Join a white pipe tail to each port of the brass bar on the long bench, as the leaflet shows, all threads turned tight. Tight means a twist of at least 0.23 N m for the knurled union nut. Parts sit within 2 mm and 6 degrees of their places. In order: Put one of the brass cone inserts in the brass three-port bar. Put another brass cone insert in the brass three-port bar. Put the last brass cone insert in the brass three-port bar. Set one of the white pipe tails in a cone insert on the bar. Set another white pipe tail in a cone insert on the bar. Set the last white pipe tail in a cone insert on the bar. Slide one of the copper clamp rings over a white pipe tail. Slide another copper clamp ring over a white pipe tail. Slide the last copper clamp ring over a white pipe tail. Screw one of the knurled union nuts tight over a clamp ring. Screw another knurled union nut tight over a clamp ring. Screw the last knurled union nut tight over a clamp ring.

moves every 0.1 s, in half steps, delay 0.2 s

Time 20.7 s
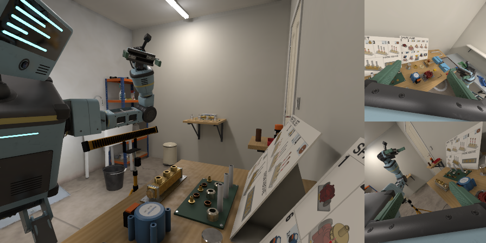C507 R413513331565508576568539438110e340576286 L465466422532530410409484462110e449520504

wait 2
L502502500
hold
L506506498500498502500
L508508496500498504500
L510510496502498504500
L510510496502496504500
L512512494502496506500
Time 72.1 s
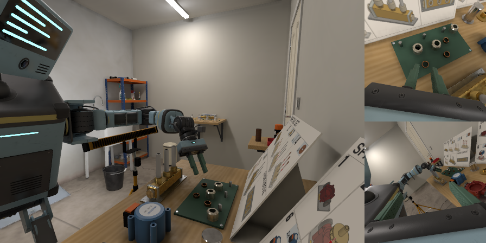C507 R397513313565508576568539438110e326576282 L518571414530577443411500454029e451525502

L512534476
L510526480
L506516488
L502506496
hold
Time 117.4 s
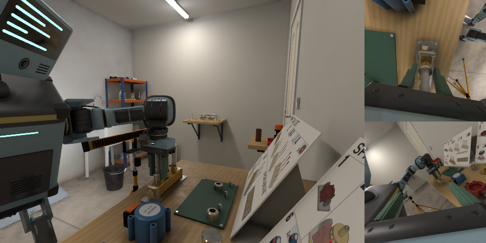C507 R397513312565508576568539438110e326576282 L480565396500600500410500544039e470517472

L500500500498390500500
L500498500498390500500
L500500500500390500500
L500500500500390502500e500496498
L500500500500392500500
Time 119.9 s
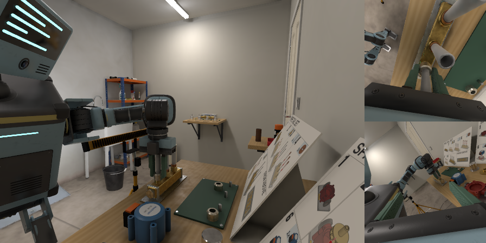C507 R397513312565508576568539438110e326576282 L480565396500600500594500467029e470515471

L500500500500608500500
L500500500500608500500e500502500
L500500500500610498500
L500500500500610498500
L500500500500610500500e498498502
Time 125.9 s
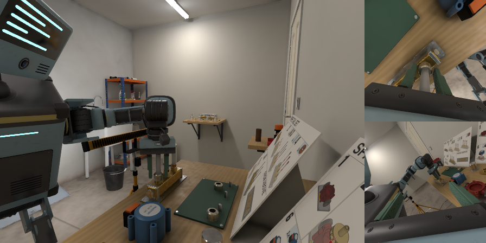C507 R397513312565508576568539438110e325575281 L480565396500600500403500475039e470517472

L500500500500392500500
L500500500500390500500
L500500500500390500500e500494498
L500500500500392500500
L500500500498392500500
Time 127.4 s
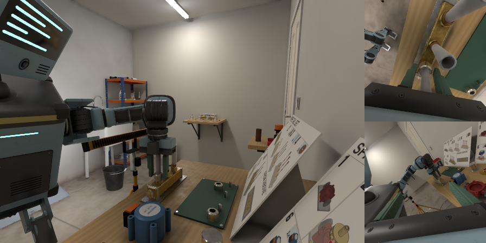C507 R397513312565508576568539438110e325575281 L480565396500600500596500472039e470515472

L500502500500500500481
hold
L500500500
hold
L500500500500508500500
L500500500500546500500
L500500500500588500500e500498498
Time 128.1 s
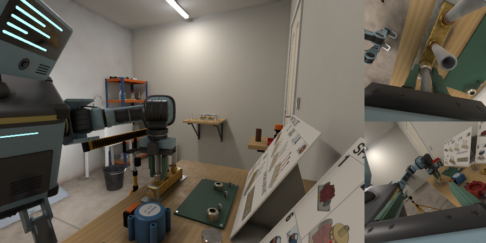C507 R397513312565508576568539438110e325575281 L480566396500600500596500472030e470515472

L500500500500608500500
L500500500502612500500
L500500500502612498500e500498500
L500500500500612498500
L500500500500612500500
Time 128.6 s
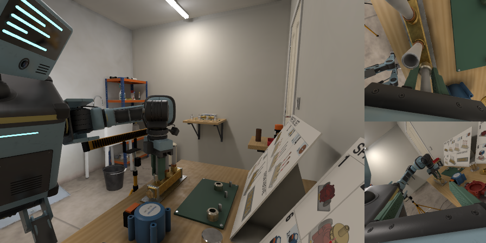C507 R397513313565508576568539438110e325575281 L480566396500600500552500415030e470516472

L500500500502612500500
L500500500502612500500
Re500500498 L500500500500612500500e500498500
L500500500500612500500
L500500500500614498500
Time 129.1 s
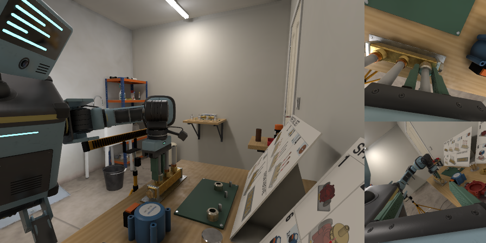C507 R397513313565508576568539438110e325575282 L480566396500600500454500411030e470517472

L500500500500614498500
L500500500500612500500e500500498
Re506504504 L500500498500612498500
L500500498500612498500
L500500500502612498500e500500498
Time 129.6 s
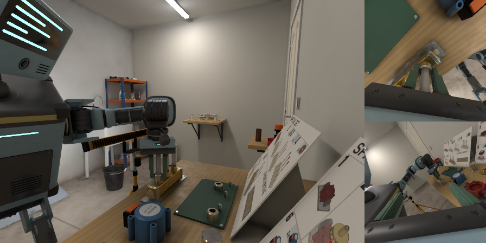C507 R397513312565508576568539438110e325575281 L480566396500600500400500495030e470517472

L500500500500612498500
L500500500500614498500
L500500500500616500500e500502498
L500502500502614500500
L500502500502612500500
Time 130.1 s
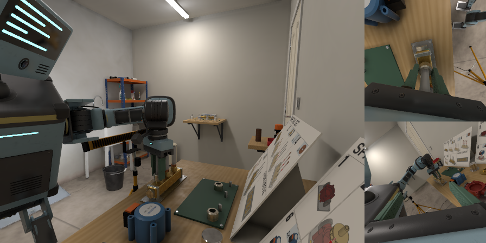C507 R397513312565508576568539438110e326576282 L480566396500600500444500583030e470518472

L500500500500592500500e502500500
L500500500500570500500
L500502500500562500500
L500502500500556500500
L500502500500534500500
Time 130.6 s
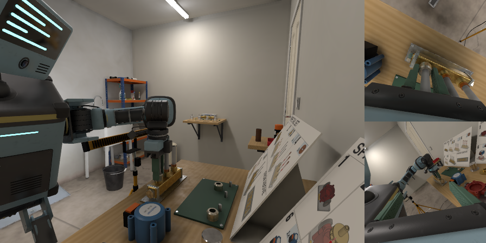C507 R397513312565508576568539438110e326575282 L481566396500600500527500596030e471518471

L500502500500512500500
hold
hold
L500500500500502500512
hold
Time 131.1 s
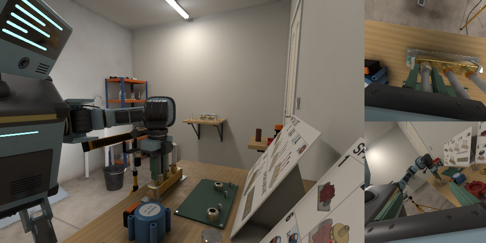C507 R397513313565508576568539438110e326575282 L480566396500600500551500586029e471518471

hold
hold
L500490500
L500470500500496500500
L500444500500478500500e498474496
L500424500500450500500
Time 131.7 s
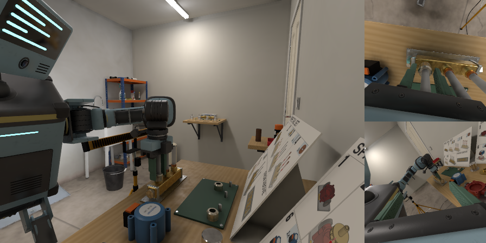C507 R397513312565508576568539438110e326575282 L480565396500600500552500586041e471518471

L504422500500436500500
L510440500500438500500
L526466504500436500500
L550492509500424500500
L568508511500412500500e500496498
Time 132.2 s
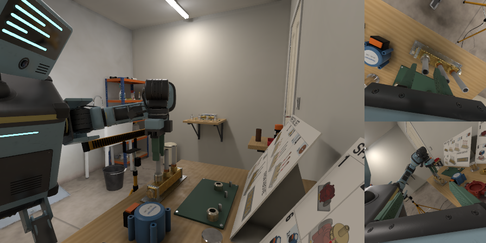C507 R397513312565508576568539438110e326576282 L481548396500600500513500599041e471512469

L574518513500402500500
L572522511498398500500
L570526511500396500500
L570528511500396500500
L570530511500396498500
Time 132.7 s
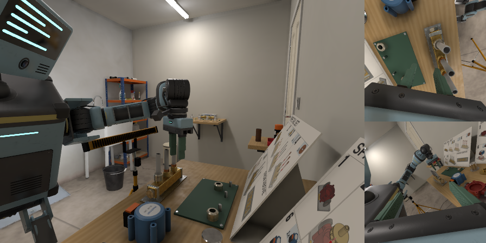C507 R397513312565508576568539438110e326576282 L498550398499600500435500576041e471512468

L572532513500396498500e506502482
L574536513500396498500e508502476
L576540511500398500500e507508470
L578548511500402500500e511514460
L568548511500420498500e509514464
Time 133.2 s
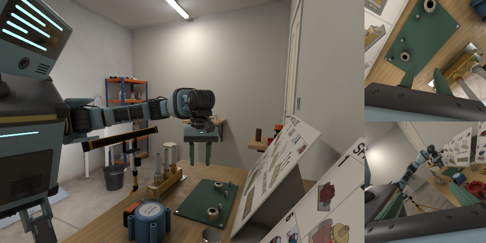C507 R397513313565508576568539438110e326575282 L518558401500600500401500490041e473513463

L544542507500450498500
L522528504500476498500
L510512502
L502502500
hold
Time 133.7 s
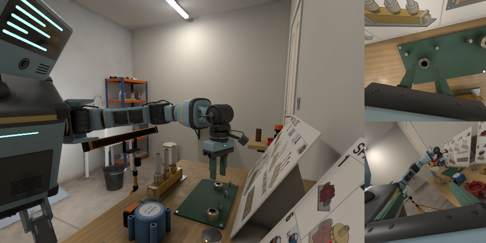C507 R397513312565508576568539438110e326576282 L532569403500600500424500435041e475517454

hold
hold
L500518500
L500536500
L500544500
L500536500
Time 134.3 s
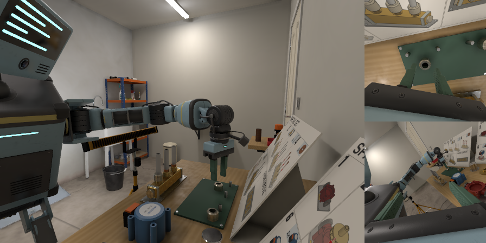C507 R397513312565508576568539438110e326576282 L532571403500600500424500435041e475517455

L500522500
L500508500
hold
hold
L500500500498500500479
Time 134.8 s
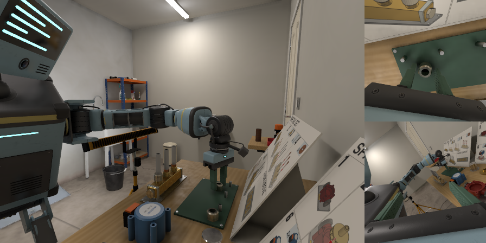C507 R397513312565508576568539438110e326576282 L532578403500600500424500435041e475521455

hold
hold
hold
L500496500
L494484500500496500500
L486466500500490500500
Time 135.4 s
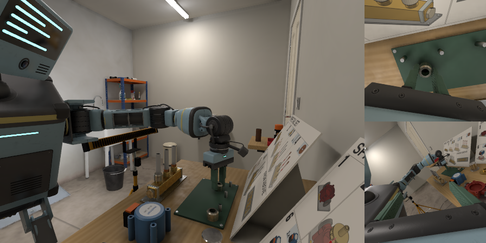C507 R397513312565508576568539438110e326576282 L532578403500600500424500435030e475521455

L468448499500468500500
L450436497500444502500
L438432497500426502500
L432434497500416502500
L430438499500410502500e489474530
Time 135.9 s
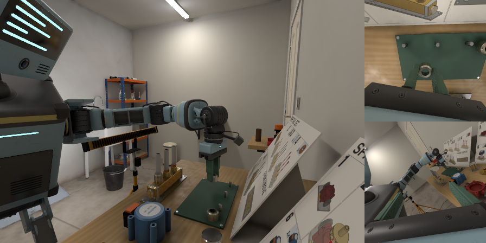C507 R397513312565508576568539438110e326576282 L526568403500600500441500419030e474517460

L430440499500406502500e487476530
L430444497500406502500e488480524
L430446495500408502500e490482518
L428448495500410502500e490482516
L424450497500412502500e490484516
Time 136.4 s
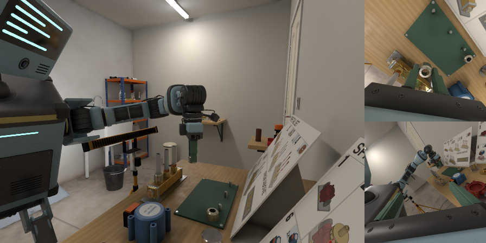C507 R397513312565508576568539438110e326576282 L508552403501600500519500402030e471511469

L422458497500420502500e490482514
L424468495500434502500e492486512
L442488497500454502500
L466508499500476502500
L486512498500490502500
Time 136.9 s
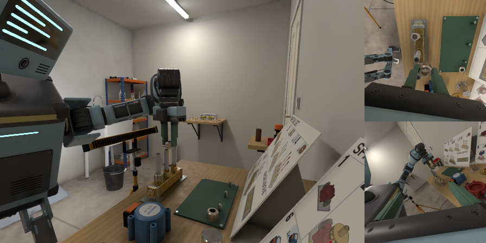C507 R397513313565508576568539438110e326576282 L488540402501600500581500441030e468507473

L494506498
hold
L500500500
hold
hold
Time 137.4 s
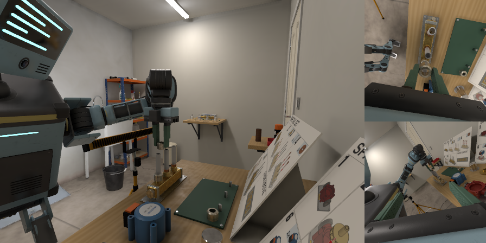C507 R397513312565508576568539438110e326576282 L483541402500600500587500451030e468507474

hold
L508500514504500496500
L515502528510500494500
L517510530518500490500
L512522524524500488500
L508530514520500490500
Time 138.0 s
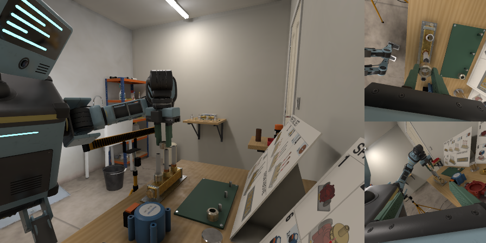C507 R397513313565508576568539438110e326576282 L485542406503600505587500451030e468508475

L504530504514500492500
L500520502
L500510500
L502504502
L502502504
